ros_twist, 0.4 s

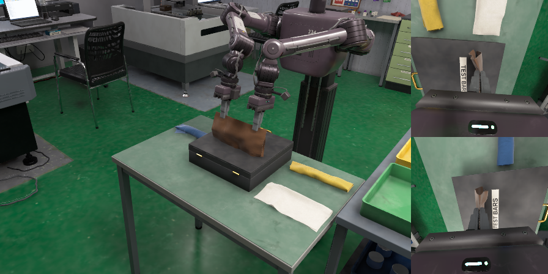R 636 -53 205, 19 0 -98, -98 0 -19, 2. L 636 105 206, 19 0 -98, 98 -1 19, 2. Base. Camera 1622 733 797, -65 -58 -48, -67 74 1

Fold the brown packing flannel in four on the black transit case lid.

right_twist: {linear: {x: -0.056, y: -0.001, z: -0.037}, angular: {x: 0.00, y: -0.16, z: 0.00}}
right_gripper: {position: 0.001}
left_twist: {linear: {x: -0.055, y: -0.002, z: -0.038}, angular: {x: 0.00, y: -0.17, z: 0.00}}
left_gripper: {position: 0.001}
cmd_vel: {linear: {x: 0.000, y: 0.000}, angular: {z: 0.000}}
